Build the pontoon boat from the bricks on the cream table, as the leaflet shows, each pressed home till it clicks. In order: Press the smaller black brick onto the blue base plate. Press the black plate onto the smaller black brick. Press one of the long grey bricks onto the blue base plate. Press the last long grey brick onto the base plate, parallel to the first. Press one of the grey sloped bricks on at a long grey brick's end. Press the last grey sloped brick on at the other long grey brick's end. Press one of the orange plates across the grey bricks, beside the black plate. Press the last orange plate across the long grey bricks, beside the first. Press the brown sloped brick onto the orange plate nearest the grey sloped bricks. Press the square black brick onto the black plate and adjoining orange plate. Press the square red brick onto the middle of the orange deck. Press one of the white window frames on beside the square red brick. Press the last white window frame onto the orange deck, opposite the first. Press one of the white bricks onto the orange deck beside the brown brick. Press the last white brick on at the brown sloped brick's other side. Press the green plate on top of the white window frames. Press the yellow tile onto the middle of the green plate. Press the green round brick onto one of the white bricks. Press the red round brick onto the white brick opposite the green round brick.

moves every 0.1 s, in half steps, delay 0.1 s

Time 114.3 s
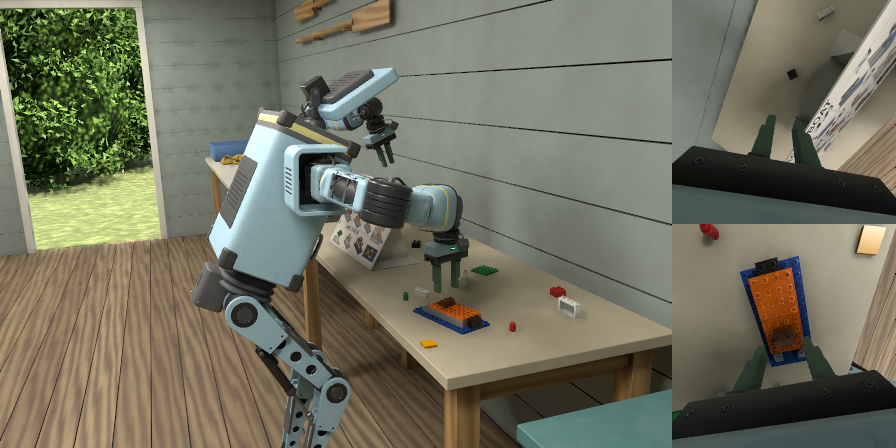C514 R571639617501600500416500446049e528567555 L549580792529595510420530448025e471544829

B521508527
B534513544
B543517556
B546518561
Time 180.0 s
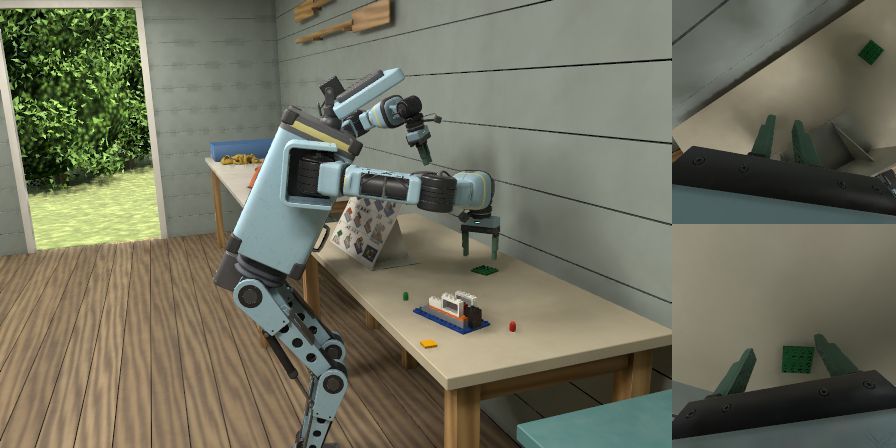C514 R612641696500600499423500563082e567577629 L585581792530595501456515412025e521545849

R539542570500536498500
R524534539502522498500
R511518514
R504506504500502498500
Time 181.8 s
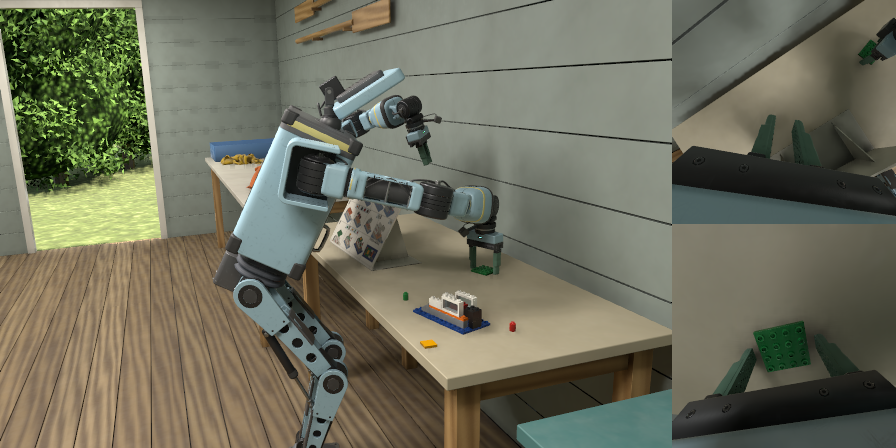C514 R618657709500600500439500579082e569586651 L585581792530595501456515412025e521545849

R500500500500500500460
R500500500500500500460
R500500500500500500460
R500500500500500500490
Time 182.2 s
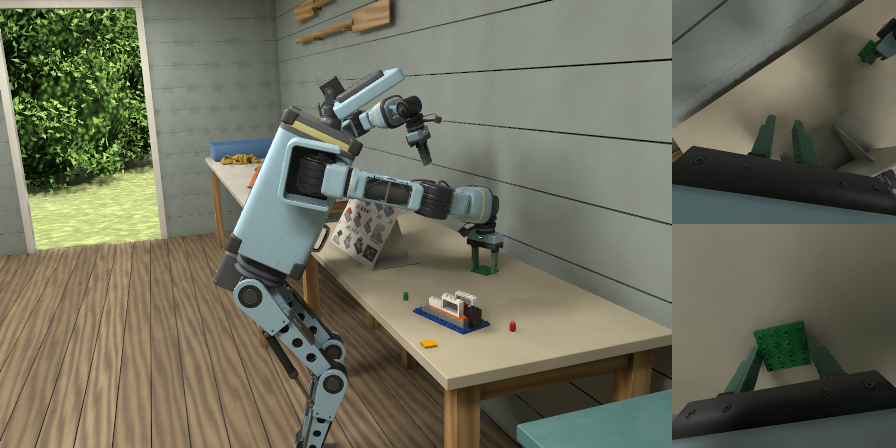C514 R618658709500600500439500579063e569586651 L585581792530595501456515412025e521545849

R500500500500500500490
R500500500500500500490
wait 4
R496472490
R491442476
R480418447500502500500
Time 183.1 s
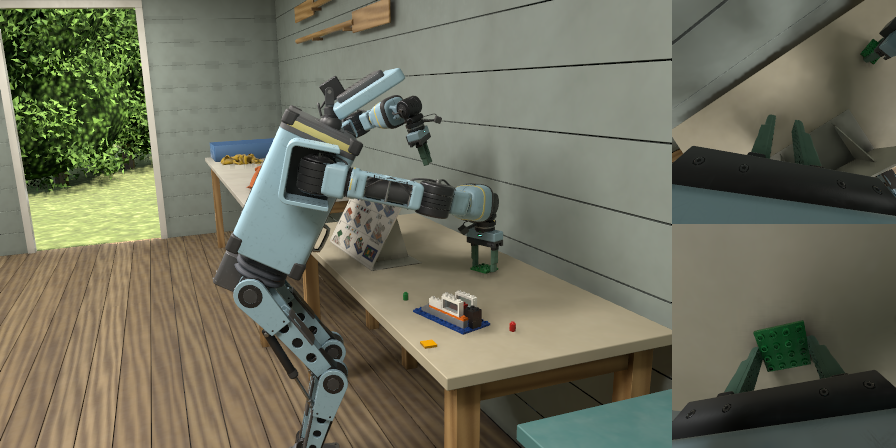C514 R618654708501600500439501579063e569585650 L585581792530595501456515412025e521545849

R467414421
R460426402500502502500
R458446398500504502500
R456472396
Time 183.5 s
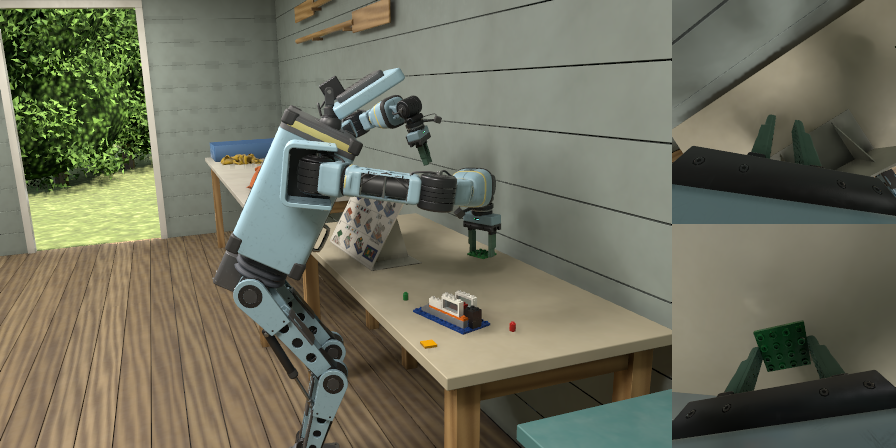C514 R611637690501600500440501580063e567577629 L585581792530595501456515412025e521545849

R456490396500502502500
R456500394500502502500
R458500396500502502500e442490409
R458500396500502502500e438488415
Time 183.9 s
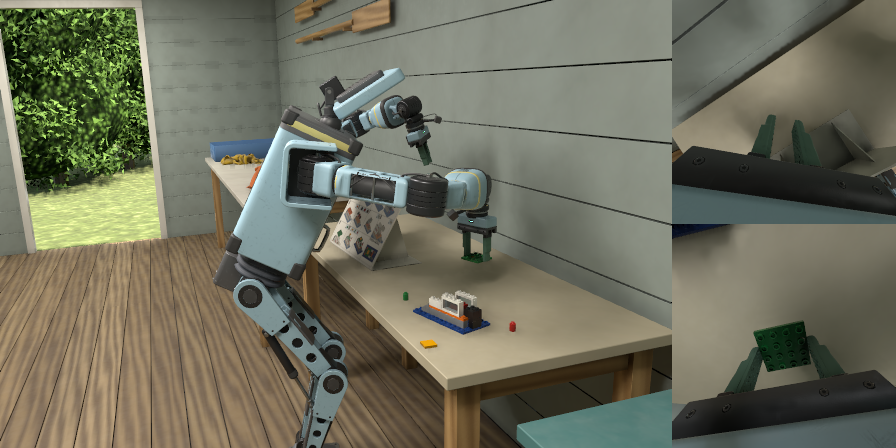C514 R602635668501600500442501581063e558574607 L585581792530595501456515412025e521545849

R458500396500504500500e431490419
R458502396e427492425
R458500396500502500500
R458500396500502502500
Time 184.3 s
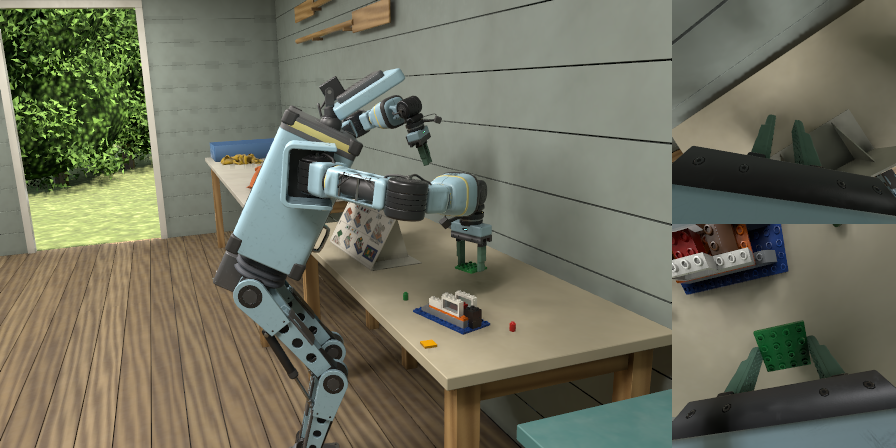C514 R593635645501600500443501582063e543572590 L585581792530595501456515412025e521546849

R458500398
R458500398500502500500
R460500398500504500500
R462500402
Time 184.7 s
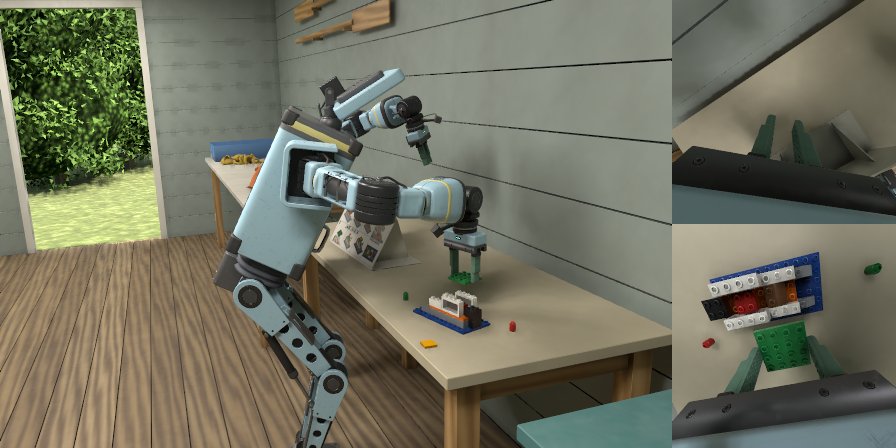C514 R584635623501600500445500583063e525571577 L585581792530595501456515412025e521546849

R466504414
R476512445
R489516474
R496514490
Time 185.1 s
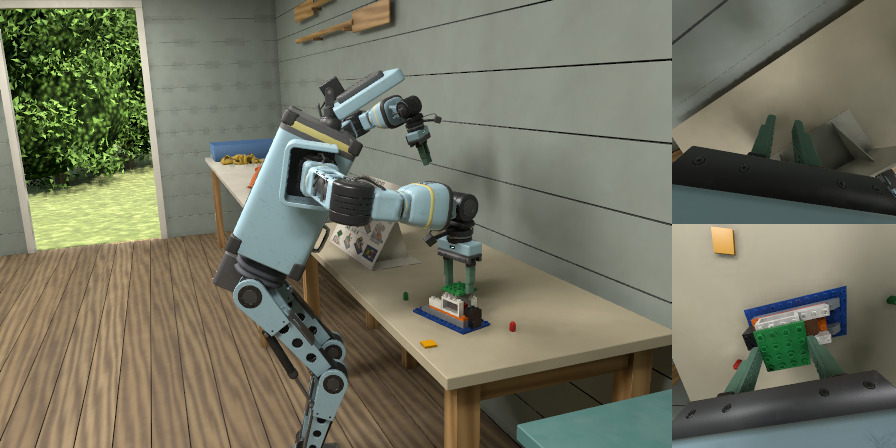C514 R578636608501600500445500584063e511569572 L585581791530595501456515412025e521546849

R500510498500502500500
hold
hold
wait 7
R502502500
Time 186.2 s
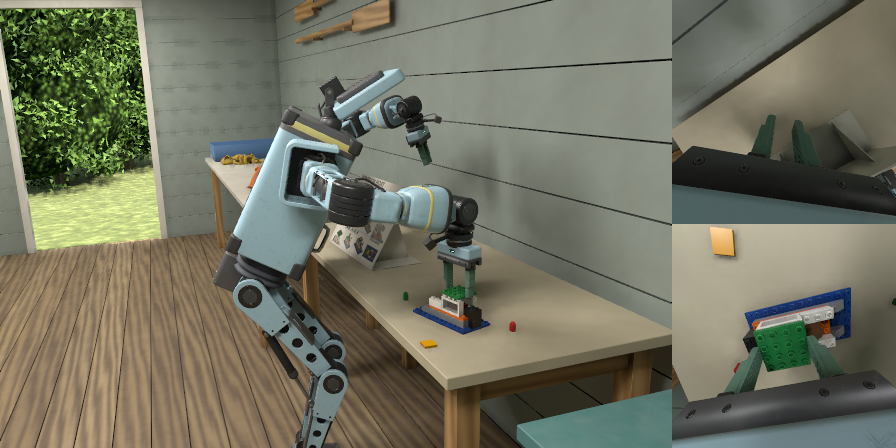C514 R578638607501600500446500584063e510570571 L585581792530595501456515412025e521546849

R502504500
R500504500
R498506500
R498512500
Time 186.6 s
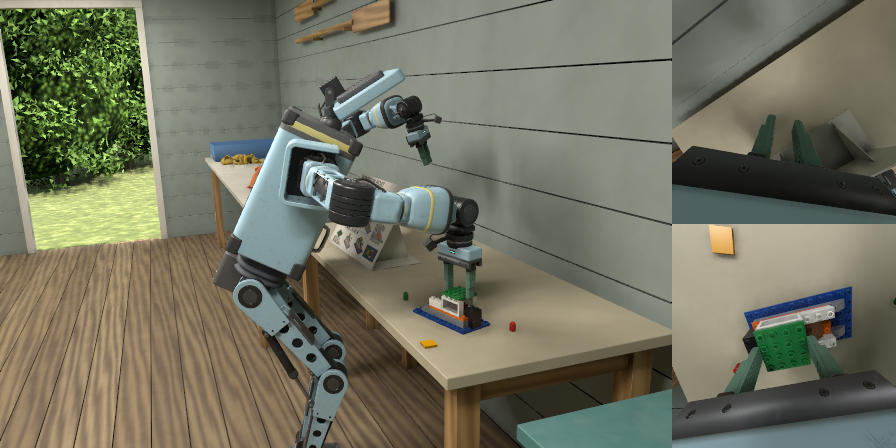C514 R578639607501600500446500584063e510570572 L585581792530595501456515412025e521546849

R500518500
R500526500
R500532500
R500528500500500502500
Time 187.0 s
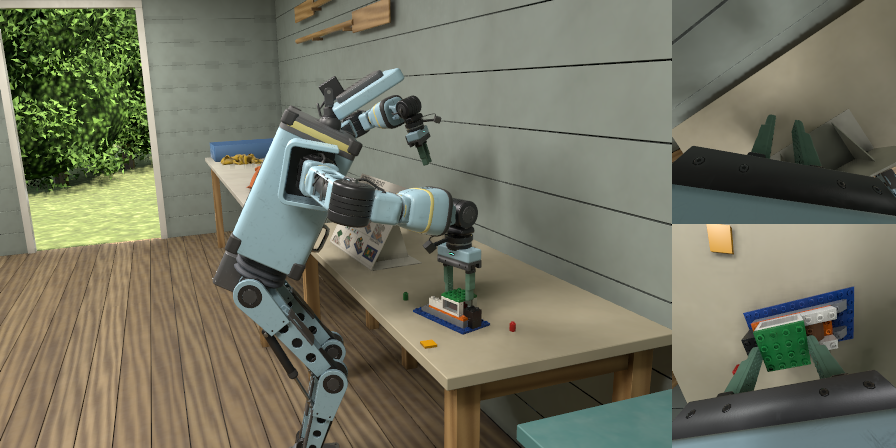C514 R578640607501600500446501584063e511570572 L585581792530595501456515412025e521546849

hold
hold
R500516500500500500500
R500504500500500500510
R500502500
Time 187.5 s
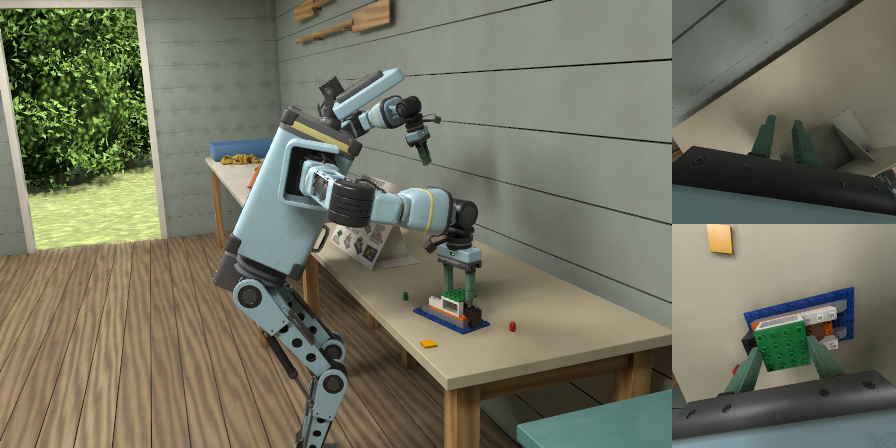C514 R578640607501600500446501584063e511570572 L585581792530595501456515412025e521546849

hold
hold
R500494500
R500478500
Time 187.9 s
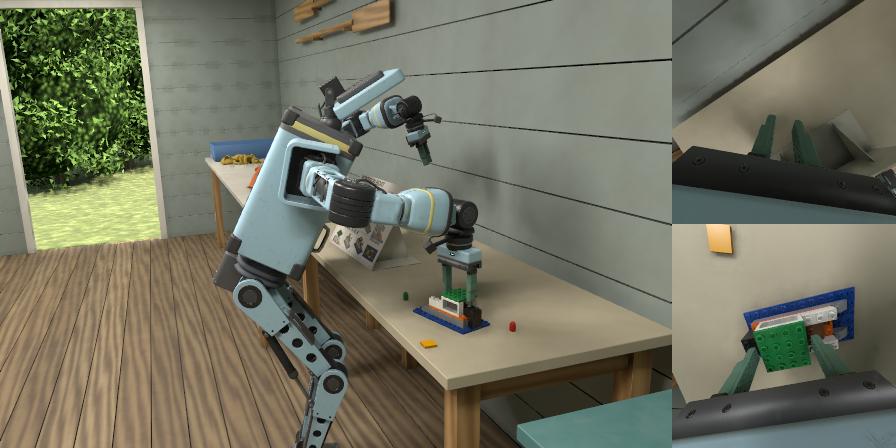C514 R578640607501600500446501584073e510570572 L585581792530595501456515412025e521546849

R500462500500500500477
R500462500
R500474500
R500488500
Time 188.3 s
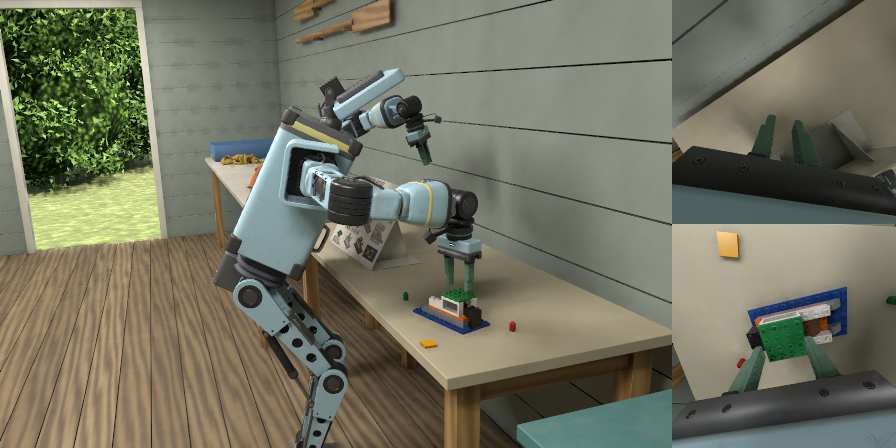C514 R578633607501600500446501584050e510569571 L585581792530595501456515412025e521546849

hold
R500500500
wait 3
B500498500
B499494500
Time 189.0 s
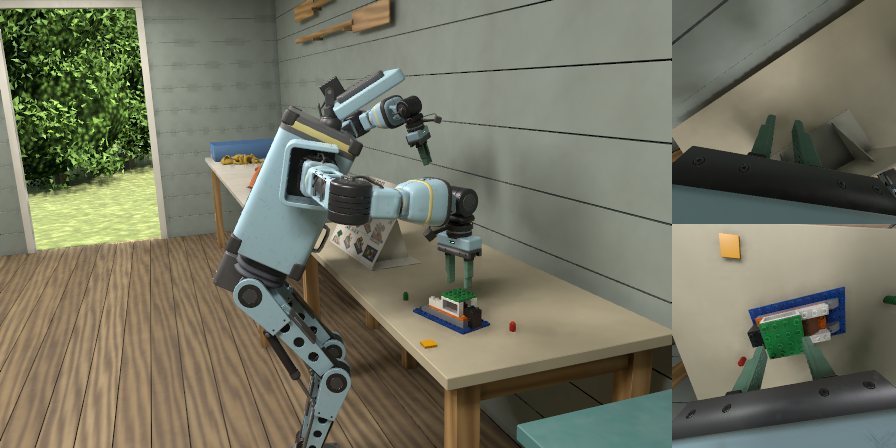C514 R578632607501600500446501584050e509569571 L585581792530595501456515412025e521546849

B498488500
B496481500
B495476500
B495471500
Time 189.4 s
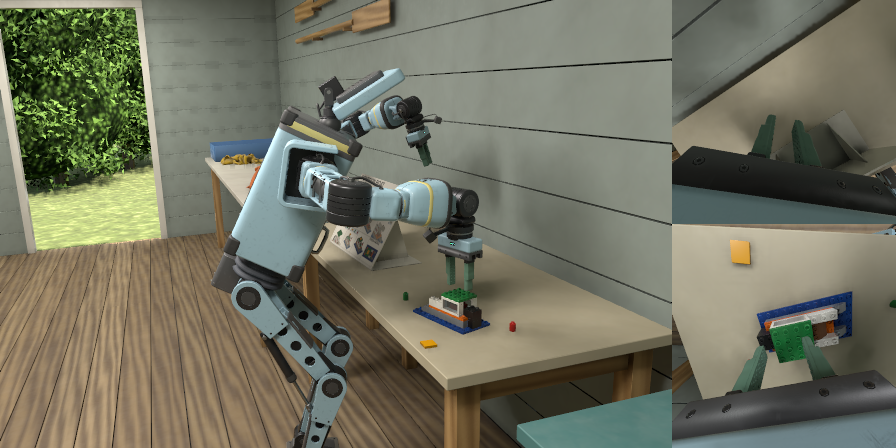C514 R577632602501600500446501584050e509569567 L584581786530595501456515412025e520546845

B494468500
B493466501
B493465501
B494465500
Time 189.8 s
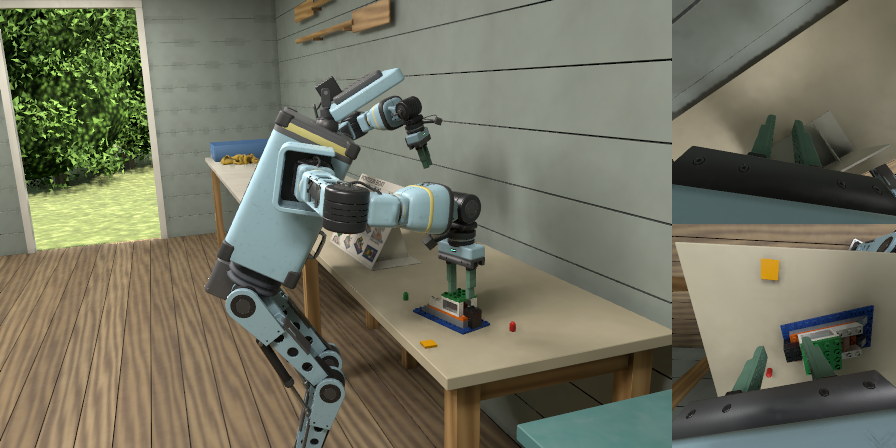C514 R575632587501600500446501584050e507569553 L582581772530595501456515412025e518546831

B494467500
B494470500
B495474500
B496479500
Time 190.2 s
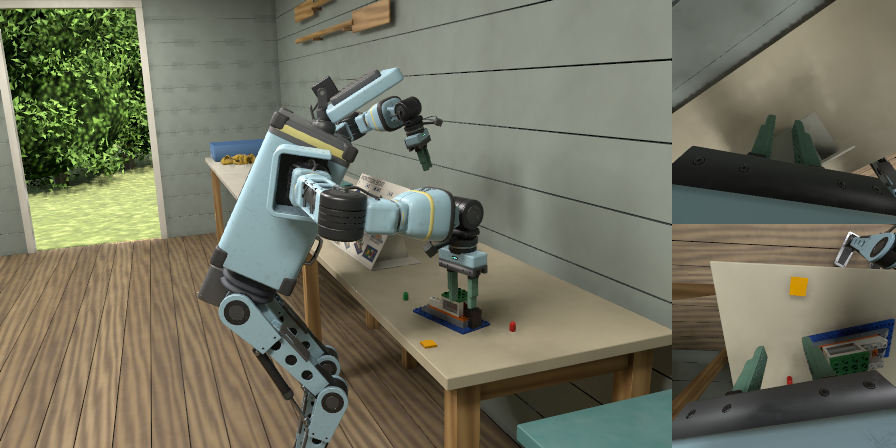C514 R573633573501600500446501584050e505569539 L580581757530595501456515412025e516546817

B497485501
B498491500
hold
hold
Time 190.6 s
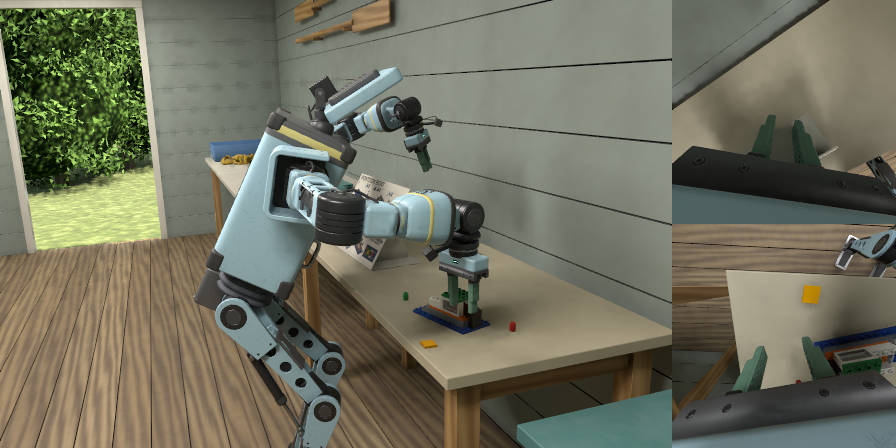C514 R572633567501600500446501584050e504569532 L579580751530595501456515412025e515546810

hold
hold
hold
hold
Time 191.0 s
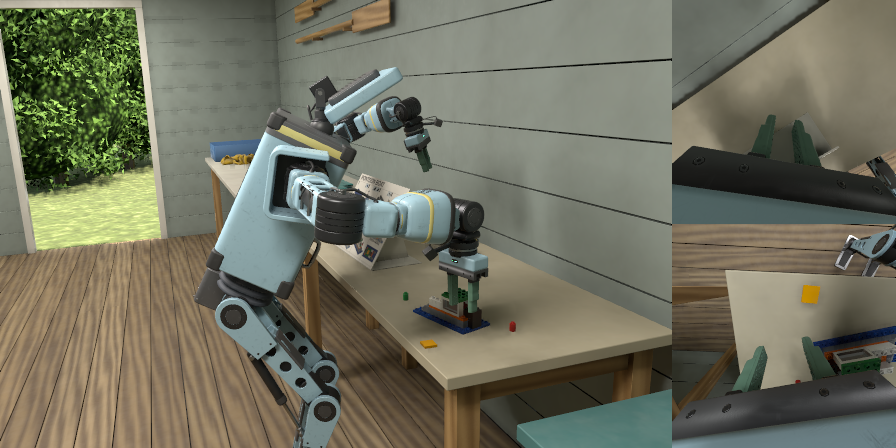C514 R572632568501600500446501584050e504569532 L579581752530595501456515412025e515546810

hold
R494504504500504500500
R484510507500508500500
R459534514500518500500
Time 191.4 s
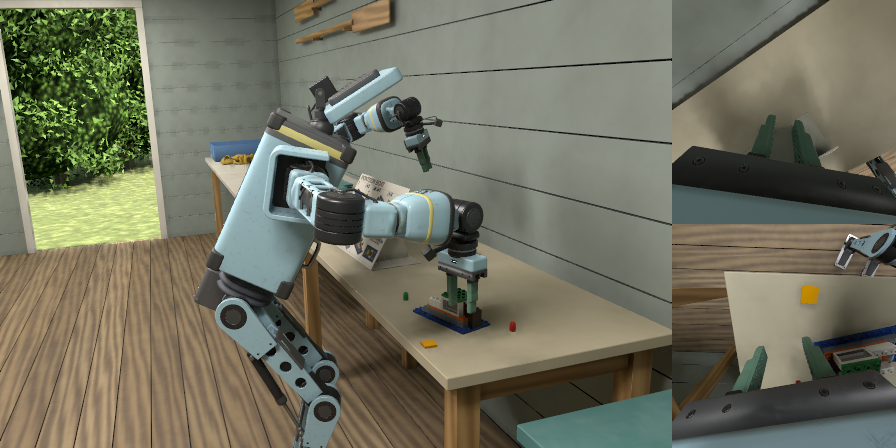C514 R572633568501600500447501585050e504569531 L579581752530595501456515412025e515546810

R439556521500528502500
R429566525500534502500
R431562525500534500500
R451544518502524500500
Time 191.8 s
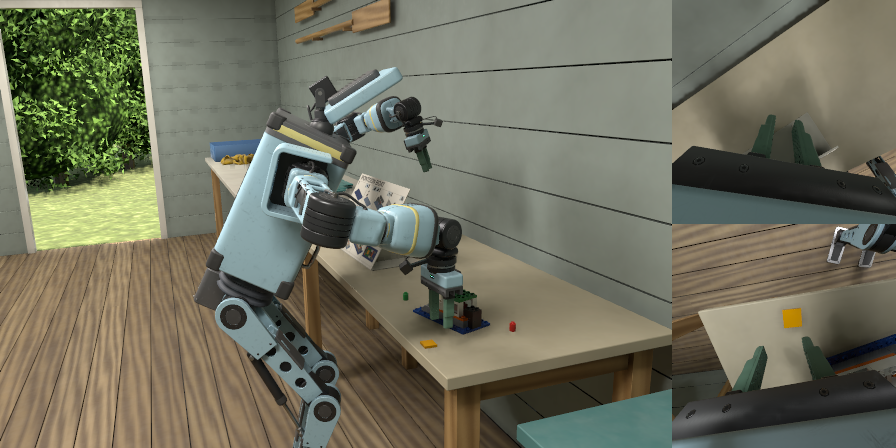C514 R559645573500600499466501594050e498569530 L579581752530595501456515412025e515546810

R474524509502512500500
R490508504500504500500
hold
hold
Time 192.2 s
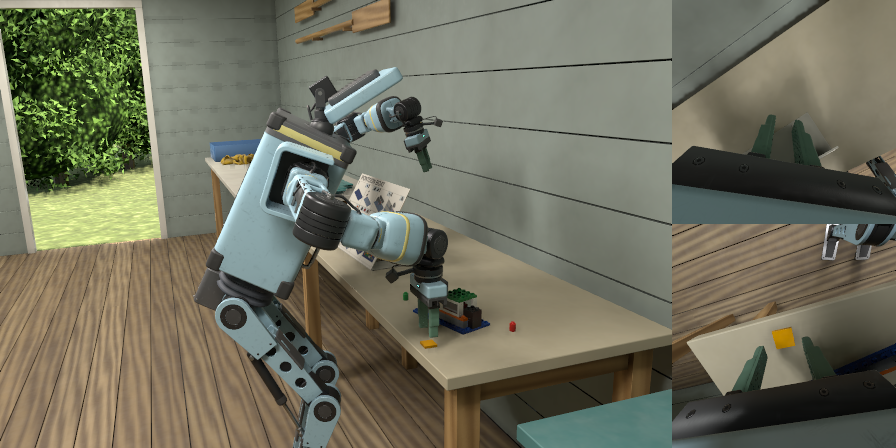C514 R553649575500600500475500597050e495570530 L579581752530595501456515412025e515546810

hold
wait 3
R500514500
R500528500
R500536498500502500500
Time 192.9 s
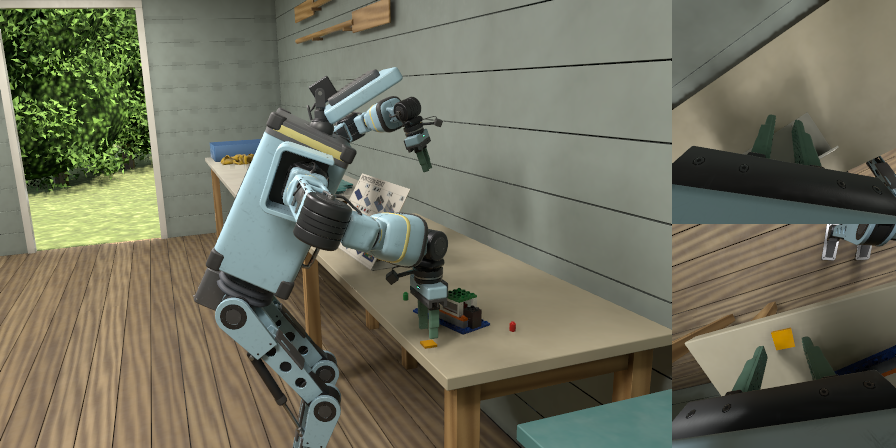C514 R553651575500600500474500597050e495570530 L579581752530595501456515412025e515546810

R502538498
R500528500
R500514500
R500504500
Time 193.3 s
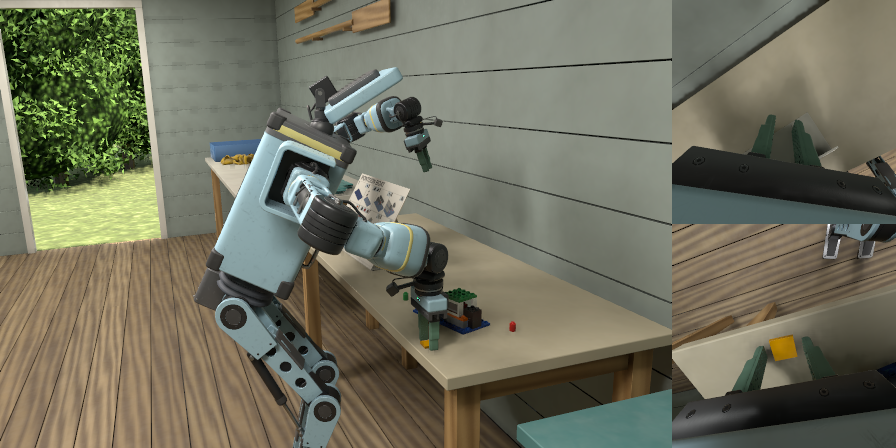C514 R554658575500600500475500597050e498572530 L579581752530595501456515412025e515546810

R500502500
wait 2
R500496500
R500492500500500500460
R500492500500500500460
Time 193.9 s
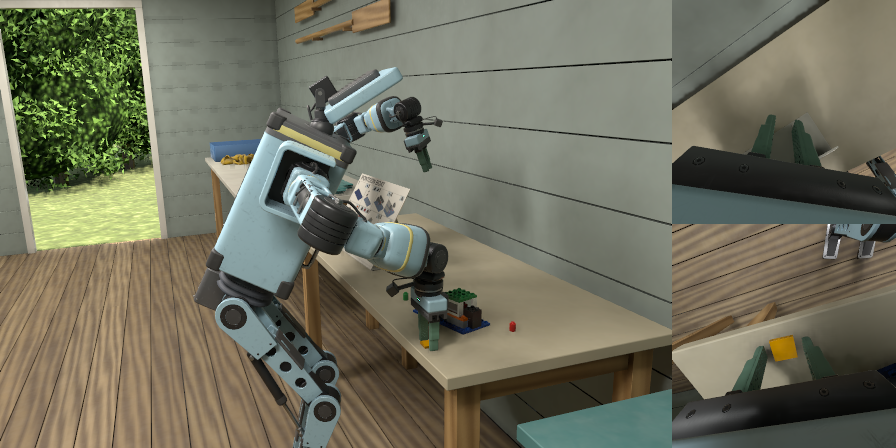C514 R554658575500600500475500597050e498572530 L579581752530595501456515412025e515546810

R500496500500500500460
R500500500500500500466
hold
hold
R502474502
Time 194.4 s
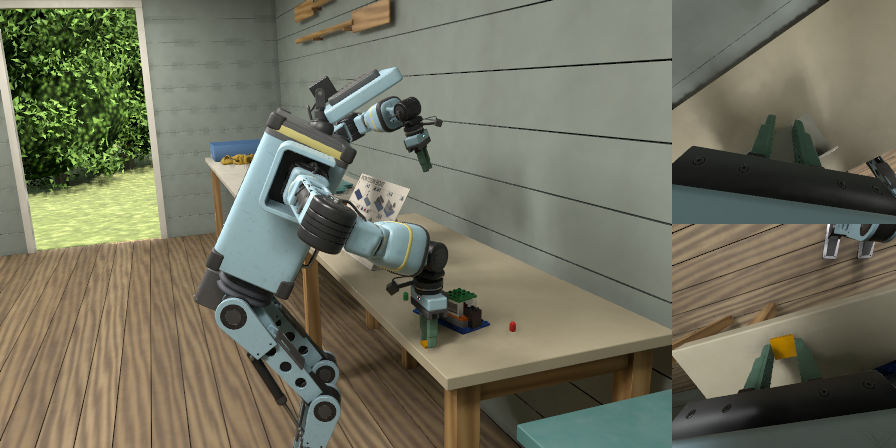C514 R554657575500600500475500597030e497572530 L579581752530595501456515412025e515546810

R508444508500498500500
R521424527500492500500
R536418550500488500500
R553422568500482500500
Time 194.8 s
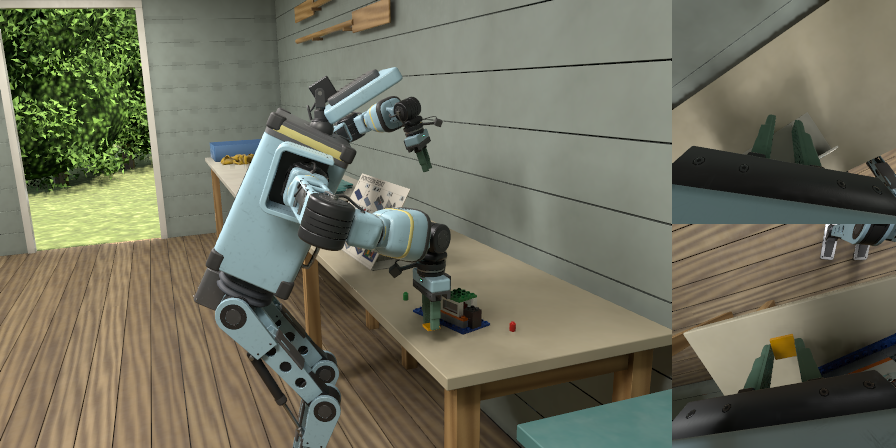C514 R557645578501600500472500596030e497570530 L579580752530595501456515412025e515546810

R563436581500478500500e593506528
R564464585500476502500e604504539
R562486583500476500500
R557500577500478500500
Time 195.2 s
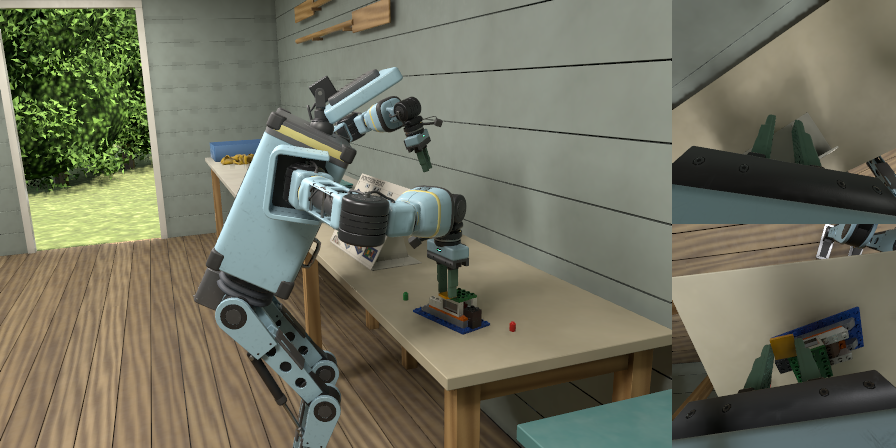C514 R569633595500600500456500590030e516571536 L579581752530595501456515412025e515546810

R549502564500482500500
R530508541500488500500
R515514521
R504514506
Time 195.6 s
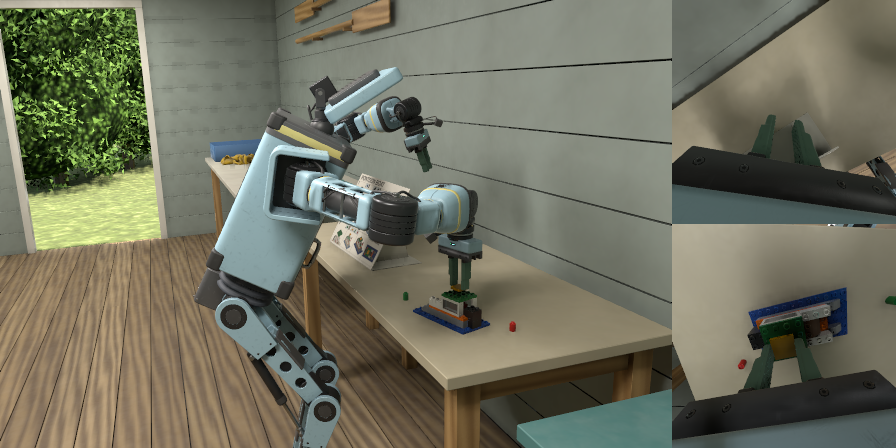C514 R578634607500600500446500584030e531574545 L579581752530595501456515412025e515546810

R500508500
hold
hold
hold
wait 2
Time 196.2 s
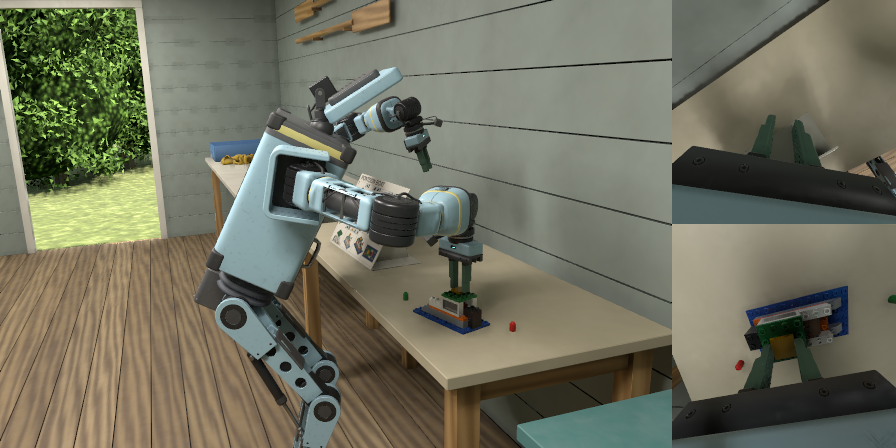C514 R578636608500600500446500584030e532575546 L579581752530595501456515412025e515546810

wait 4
R500502498
hold
R498504498
R496506500
R498512500
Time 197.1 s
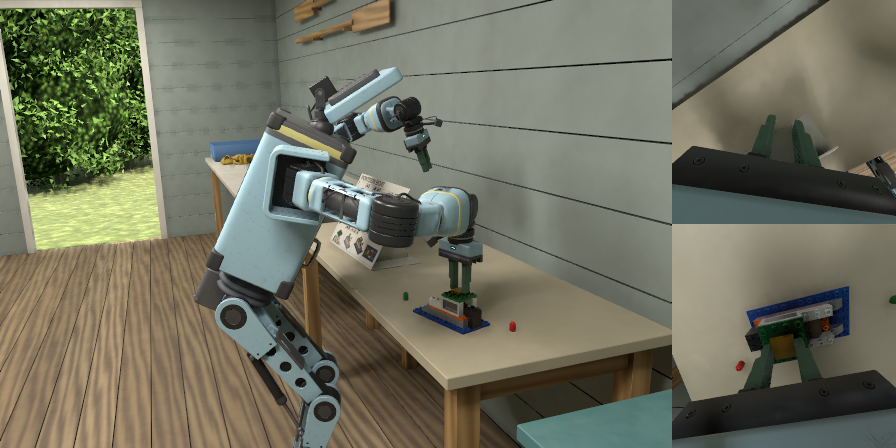C514 R578636607500600500446500584030e531575545 L579581752530595501456515412025e515546810

R500516500
R500524500
R500532500
hold
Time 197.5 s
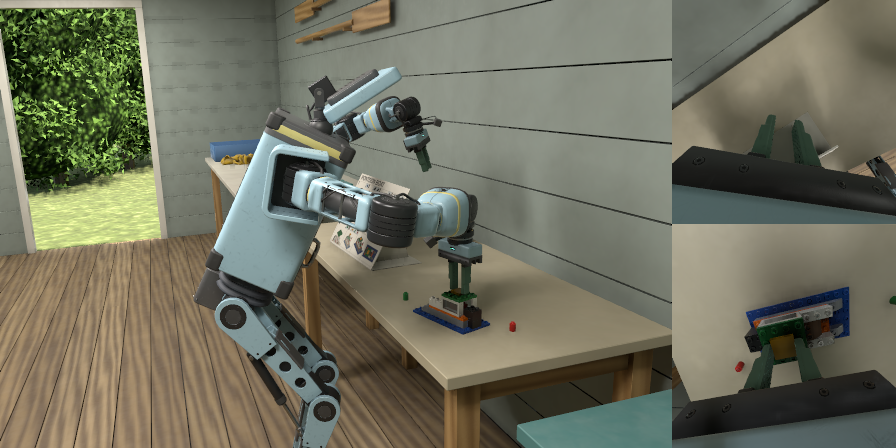C514 R578637607500600501446500584030e531575545 L579580752530595501456515412025e515546810

hold
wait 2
R500516500
R500500500
R500498502
